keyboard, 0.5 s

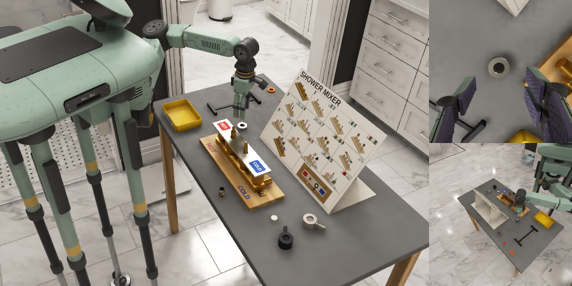R 106 929 1310, 0 100 0, -43 0 -90, 60. Base. Camera 1022, 0 64 77, 100 0 0

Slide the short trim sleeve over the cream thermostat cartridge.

> f20 w1
